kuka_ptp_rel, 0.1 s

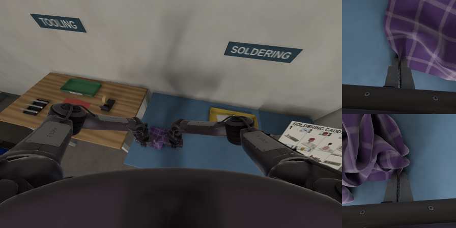R joints 51 10 -105 65 -52 -26 -28, 376 -23 13, 1 0 -100, -18 -98 0, 2. L joints 63 27 -125 77 -39 -14 -48, 389 175 13, 0 -1 -100, -15 -99 0, 2. Torso joints 947. Base. Head 0 57. Camera 125 1 845, 54 0 -84, 0 -100 0

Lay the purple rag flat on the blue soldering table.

R: PTP_REL {A1 0.07, A2 0.16, A3 0.06, A4 0.37, A5 -0.13, A6 -0.14, A7 0.16}
R: GRIP(2.1)
L: PTP_REL {A1 0.15, A2 0.09, A3 0.05, A4 0.16, A5 -0.13, A6 -0.01, A7 0.03}
L: GRIP(0.0)
